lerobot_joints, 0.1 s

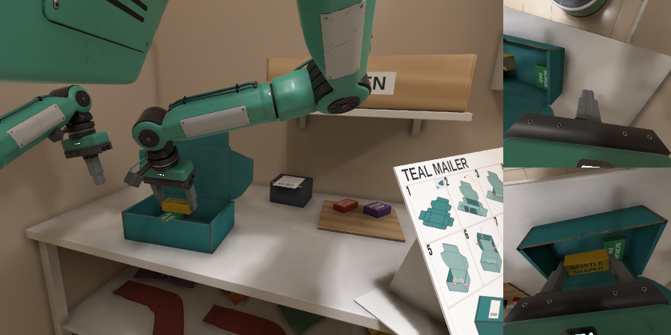R joints 61 21 -100 100 37 -81 106, 528 -42 99, 36 -10 -93, 28 96 1, 74. L joints 24 8 -12 89 25 -106 1, 602 181 132, 3 -22 -98, 27 94 -20, 0. Torso joints 818. Base. Camera -163 -215 377, 97 -1 -26, -1 -100 2
{"right_j1.pos": 61.1, "right_j2.pos": 21.0, "right_j3.pos": -99.8, "right_j4.pos": 100.0, "right_j5.pos": 36.8, "right_j6.pos": -81.3, "right_j7.pos": 105.9, "right_grip.pos": 67, "left_j1.pos": 23.8, "left_j2.pos": 7.6, "left_j3.pos": -11.9, "left_j4.pos": 89.5, "left_j5.pos": 24.7, "left_j6.pos": -106.3, "left_j7.pos": 1.1, "left_grip.pos": 0, "t1.pos": 817.9, "forward.pos": 0.0, "left.pos": 0.0, "turn_left.pos": 0.0}

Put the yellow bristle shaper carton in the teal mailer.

{"right_j1.pos": 59.3, "right_j2.pos": 20.2, "right_j3.pos": -101.1, "right_j4.pos": 96.8, "right_j5.pos": 35.0, "right_j6.pos": -78.6, "right_j7.pos": 106.1, "right_grip.pos": 66, "left_j1.pos": 23.8, "left_j2.pos": 7.6, "left_j3.pos": -11.9, "left_j4.pos": 89.5, "left_j5.pos": 24.7, "left_j6.pos": -106.4, "left_j7.pos": 1.1, "left_grip.pos": 2, "t1.pos": 817.1, "forward.pos": 0.0, "left.pos": 0.0, "turn_left.pos": 0.0}
